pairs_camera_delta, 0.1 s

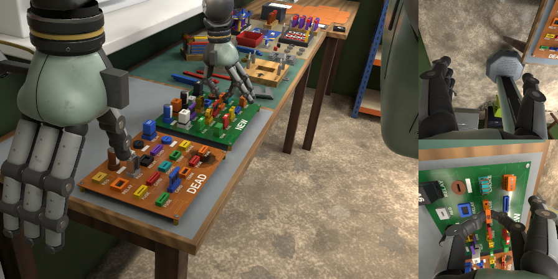R 35 -122 1061, 6 89 46, 92 13 -37, 0, tips 0 -10 144, 23 78 145, 0 7 146, -23 89 140. L -130 45 406, -8 86 51, 35 -45 82, 126, tips 0 76 145, 23 -74 147, 0 -74 147, -23 -74 147. Base. Camera 471, 8 -86 -51

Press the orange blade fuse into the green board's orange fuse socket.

R: position x=+0 y=+1 z=+2 rotation rx=+0.3 ry=+0.2 rz=-0.3 grip=+1 thumb thumb_x=+0 thumb_y=+31 thumb_z=-21 index index_x=+0 index_y=+0 index_z=+0 middle middle_x=+0 middle_y=-45 middle_z=-38 ring ring_x=+0 ring_y=+0 ring_z=+0 | L: position x=+0 y=+0 z=+0 | base forward=+0 left=+0 turn_left=+0.0
